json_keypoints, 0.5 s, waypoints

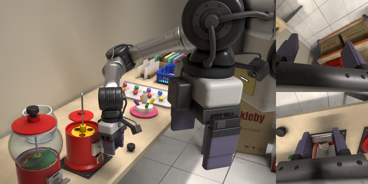R 430 -106 101, -5 5 -100, 70 71 0, 45. L 423 398 426, 0 0 -100, 0 100 0, 94. Base. Camera 628 731 649, -29 -88 -38, -95 30 4
{"right": {"points": [435.5, -111.8, 221.1, 406.8, -129.5, 101.5, 452.2, -83.4, 101.3]}, "left": {"points": [423.1, 398.1, 545.9, 423.1, 455.3, 426.0, 423.2, 341.3, 425.9]}, "base": [0.0, 0.0, 0.000]}

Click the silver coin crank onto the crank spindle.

{"right": {"points": [444.3, -119.9, 212.1, 419.4, -132.7, 92.2, 458.8, -94.3, 92.6]}, "left": {"points": [423.0, 398.0, 545.8, 422.9, 455.1, 425.9, 423.0, 341.1, 425.8]}}
